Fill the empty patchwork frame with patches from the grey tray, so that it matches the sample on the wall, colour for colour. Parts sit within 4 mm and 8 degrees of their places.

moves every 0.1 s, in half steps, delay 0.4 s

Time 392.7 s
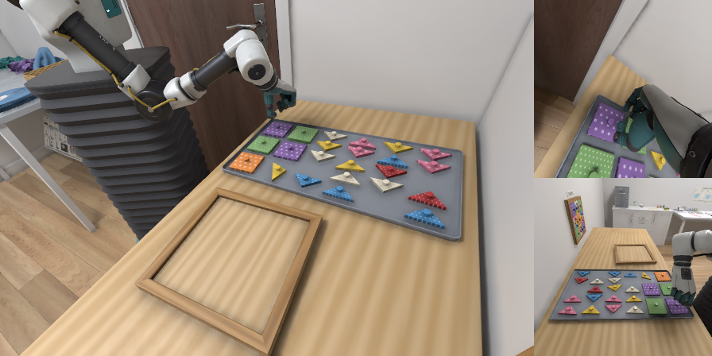C540 R499592434500600500557500582011t517529606i518565608m506544574r490540566l479539560e413566425

R476484397
R475492393
R475498393
R476496394
R476496394
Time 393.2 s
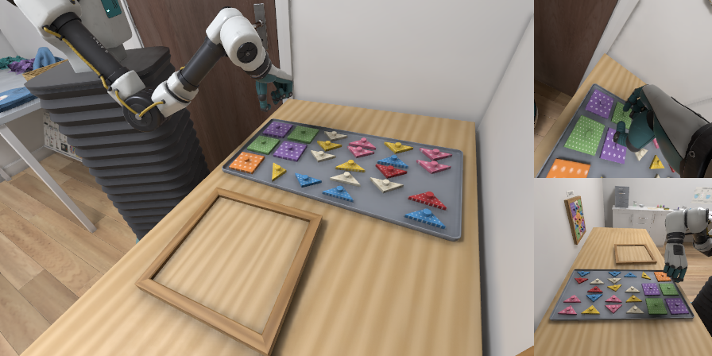C540 R496579415500600500557500582011t517529606i518565608m506544574r490540566l479539560e414565407

R476496394
R476498391
R476498394
R476496394
R476496394
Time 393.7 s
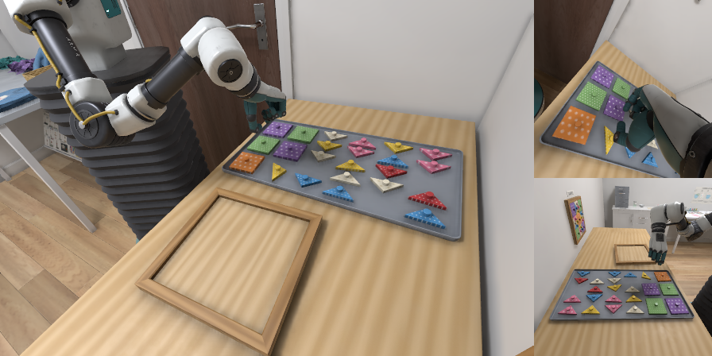C540 R490579388500600500557500582011t517529606i518565608m506544574r490540566l479539560e405557376

R475496393
R477496395
R479496405
R482496419
R484498439
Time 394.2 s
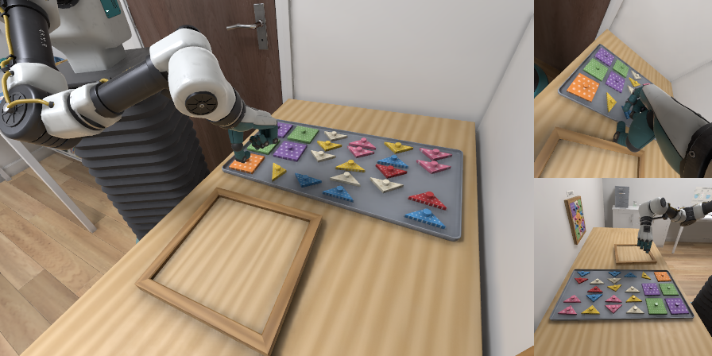C540 R484579360500600500557500582011t517529606i518565608m506544574r490540566l479539560e396542355

R489496458
R493496479
hold
hold
hold
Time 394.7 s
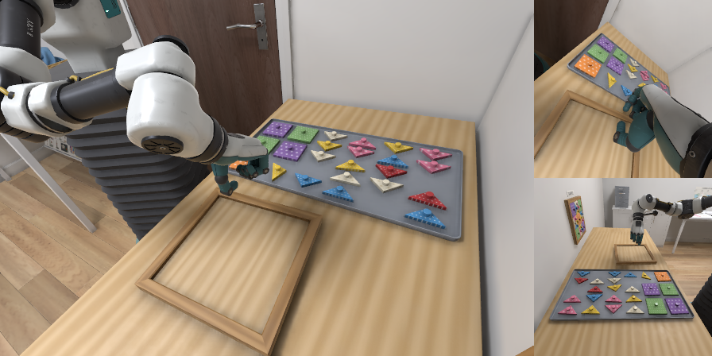C540 R480579339500600500557500582011t517529606i518565608m506544574r490540566l479539560e395532349

R506496534
R511498568
R517500599
R520500610
R523502619
R523504619
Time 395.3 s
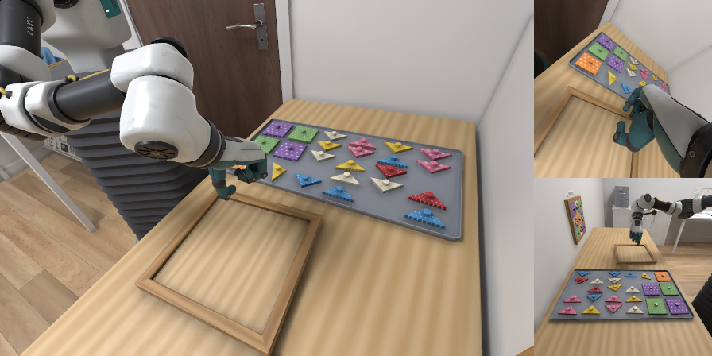C540 R480579339500600500557500582011t517529606i518565608m506544574r490540566l479539560e395532348

R524506620
R524508617
R524510617
R523514616
R523516619
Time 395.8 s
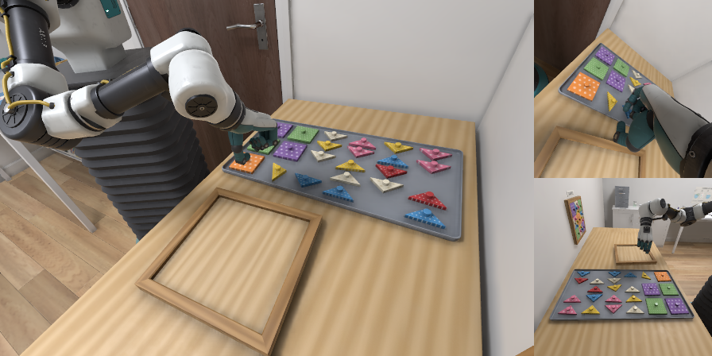C540 R485580366500600500557500582011t517529606i518565608m506544574r490540566l479539560e396544357

R521518617
R523522616
R523528616
R521534612
R518540609
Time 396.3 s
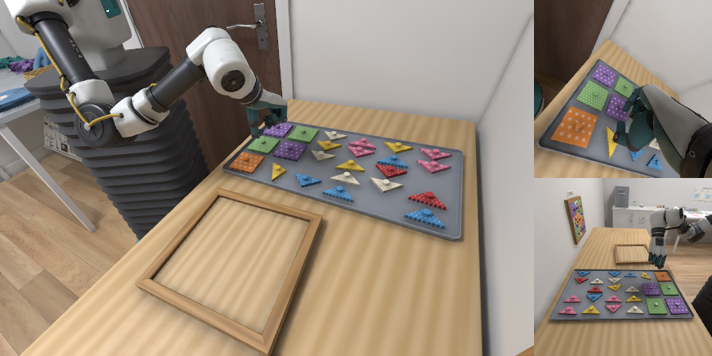C540 R491584395500600500557500582011t517529606i518565608m506544574r490540566l479539560e405561382

R517546593
R513552578
R508548551
R503540528
R500522508
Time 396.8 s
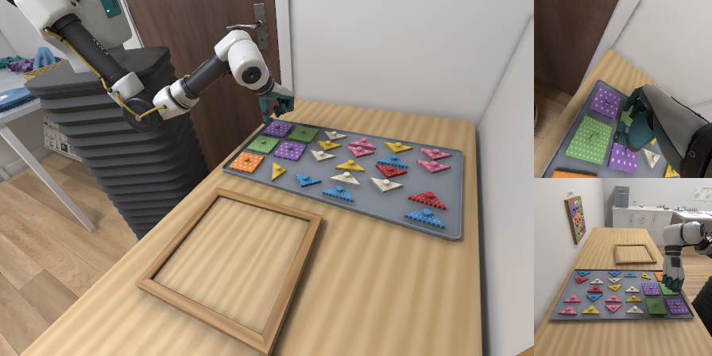C540 R497592423500600500557500582011t517529606i518565608m506544574r490540566l479539560e412567414

hold
hold
hold
R500494503
R500488503
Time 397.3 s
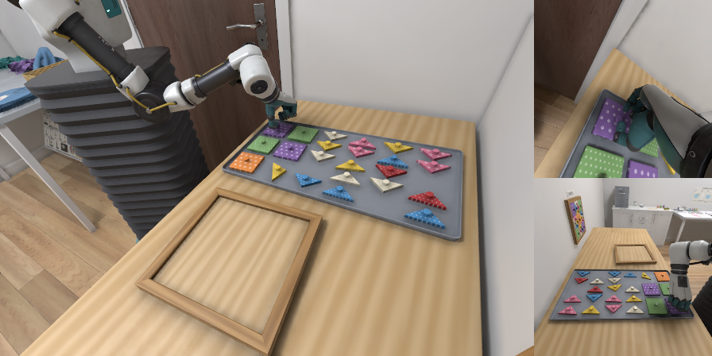C540 R499603435499600500557500582011t517529606i518565608m506544574r490540566l479539560e411567425

R499466501
R497444500
R496428496
R494426486
R492424463
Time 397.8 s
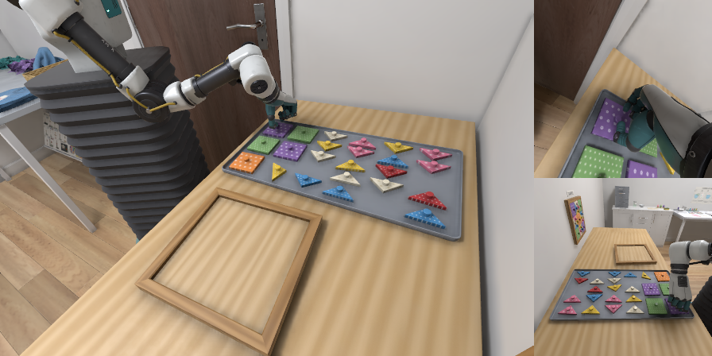C540 R500602435500600500557500582011t517529606i518565608m506544574r490540566l479539560e412567425

R487424439
R480442418
R476464402
R476484394
R476492394
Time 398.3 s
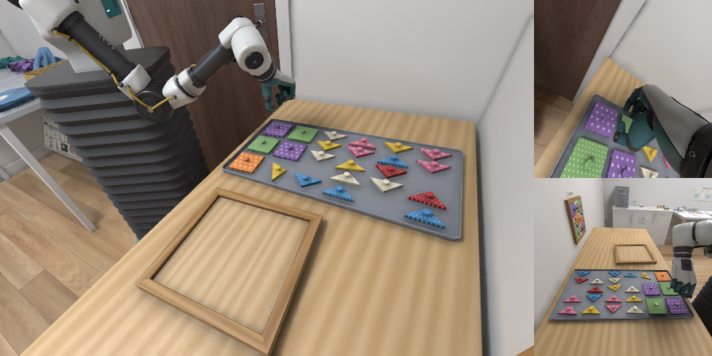C540 R498585430500600500557500582011t517529606i518565608m506544574r490540566l479539560e415566422

R476496394
R475496393
R476498394
R476496391
R476498394
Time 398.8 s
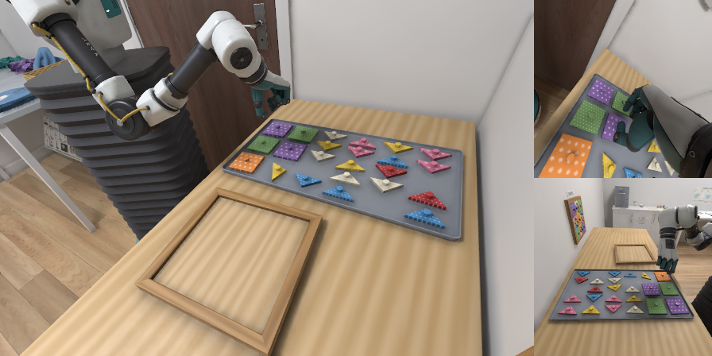C540 R493579404500600500557500582011t517529606i518565608m506544574r490540566l479539560e411563394

R476496391
R476498394
R475496393
R475498393
R477496395
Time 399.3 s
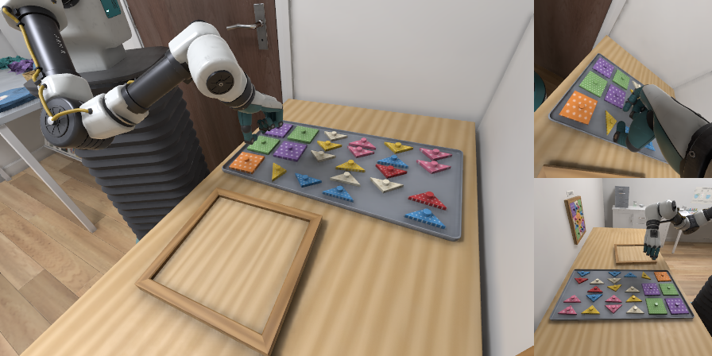C540 R487579377500600500557500582011t517529606i518565608m506544574r490540566l479539560e400551365

R479496405
R482496419
R486496438
R489496458
R493496479
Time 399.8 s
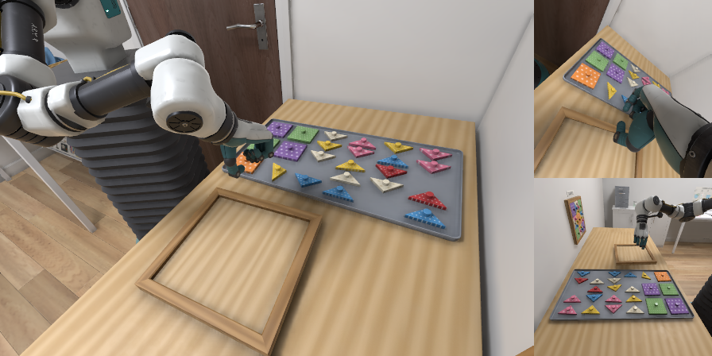C540 R482579349500600500557500582011t517529606i518565608m506544574r490540566l479539560e394536351

hold
hold
hold
R503496531
R510498561
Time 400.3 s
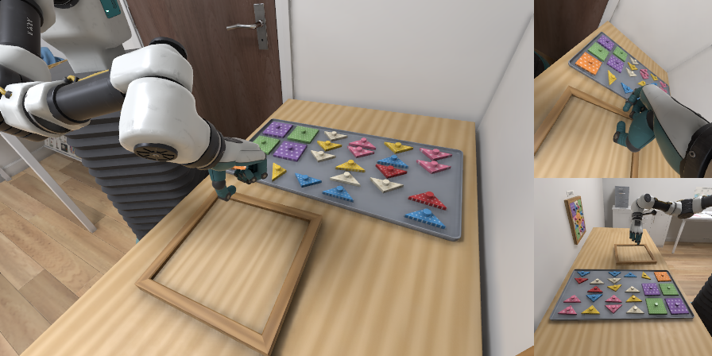C540 R479579337500600500557500582011t517529606i518565608m506544574r490540566l479539560e395531348

R516498586
R518498598
R521502609
R521504612
R521504609
R520504607
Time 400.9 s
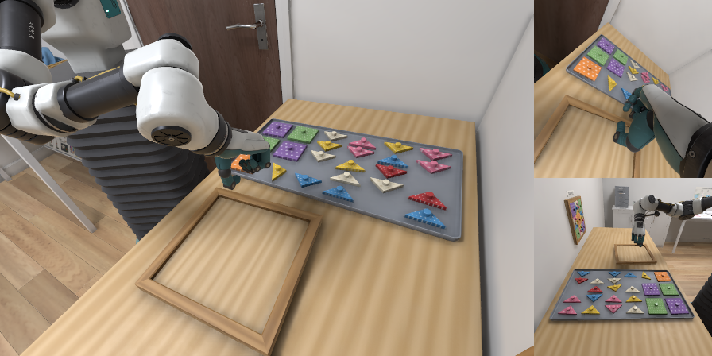C540 R481579346500600500557500582011t517529606i518565608m506544574r490540566l479539560e394534350

R521508606
R521510606
R521512609
R521514609
R518518606
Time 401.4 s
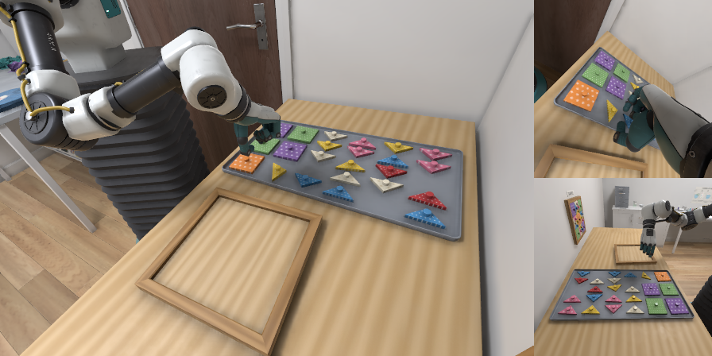C540 R487580374500600500557500582011t517529606i518565608m506544574r490540566l479539560e398548362

R520520605
R520522605
R520528605
R518534600
R517540596
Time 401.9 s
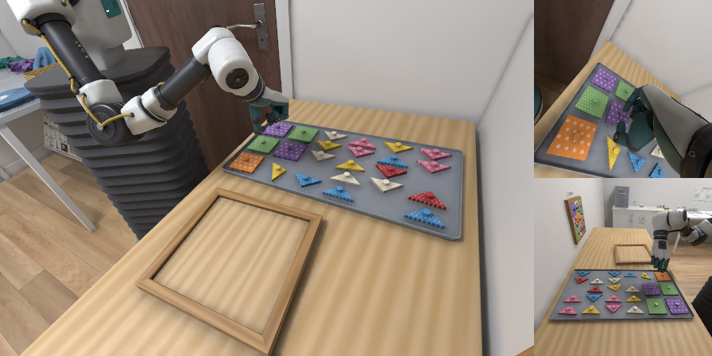C540 R492585400500600500557500582011t517529606i518565608m506544574r490540566l479539560e407563387

R514544582
R510546564
R507542538
R501536521
R500518508
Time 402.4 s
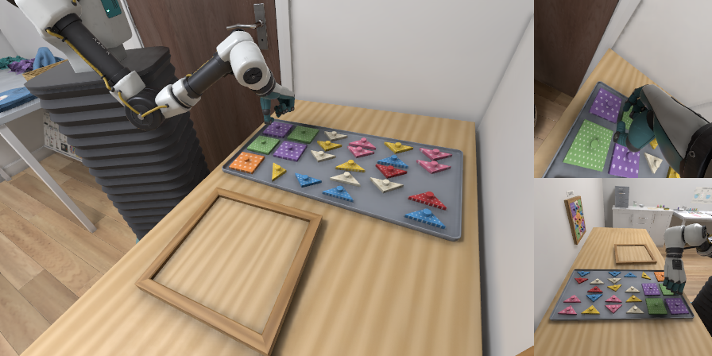C540 R498593426500600500557500582011t517529606i518565608m506544574r490540566l479539560e412567416

hold
R499496501
hold
hold
R499494501
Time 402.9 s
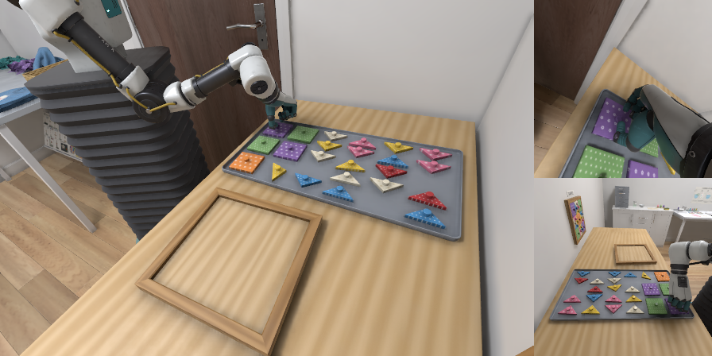C540 R499603435499600500557500582011t517529606i518565608m506544574r490540566l479539560e411567425

R499488501
R499466501
R500442500
R499428496
R494426486
R490424465
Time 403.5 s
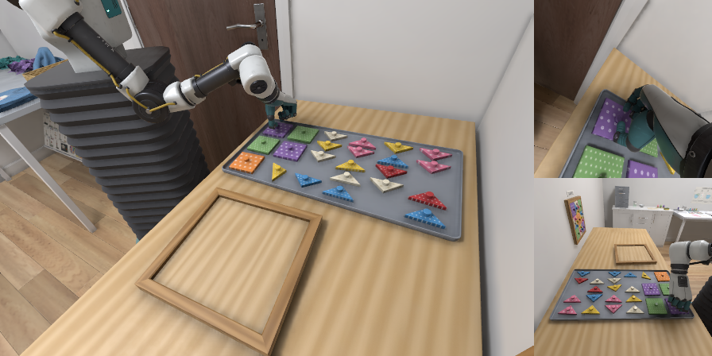C540 R499602435500600500557500582011t517529606i518565608m506544574r490540566l479539560e411567425

R486426441
R480444418
R479464402
R476484394
R475492393
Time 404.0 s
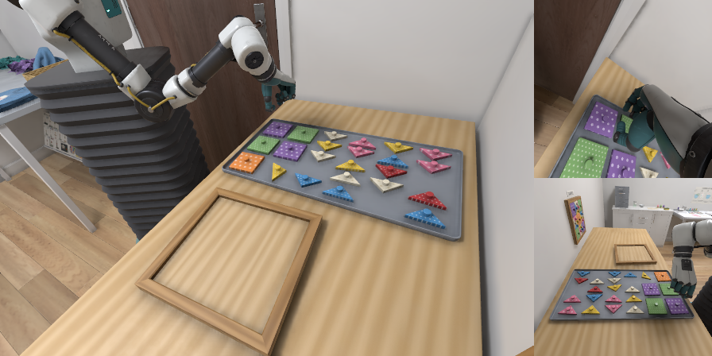C540 R498585430500600500557500582011t517529606i518565608m506544574r490540566l479539560e415566423

R475498393
R477496395
R476498394
R476496394
R475496393
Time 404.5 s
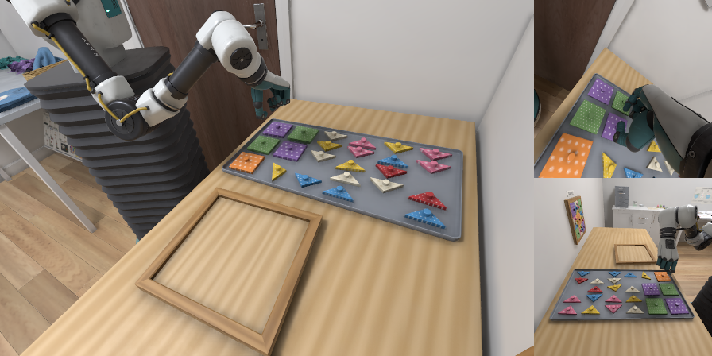C540 R493579404500600500557500582011t517529606i518565608m506544574r490540566l479539560e411563394

R476496394
R475498393
R476498391
R476496391
R477496395
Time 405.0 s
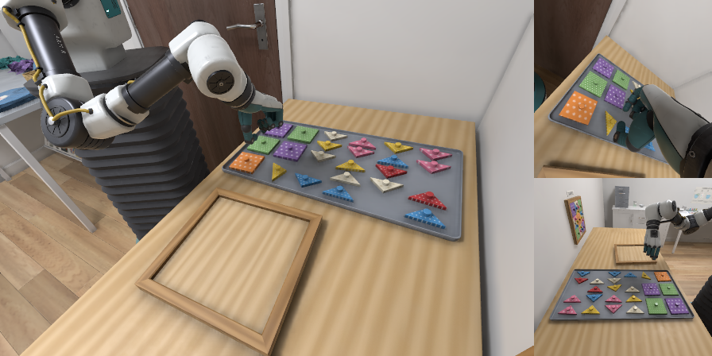C540 R487579377500600500557500582011t517529606i518565608m506544574r490540566l479539560e400551365

R479496405
R482496422
R484496439
R489496458
R492496477
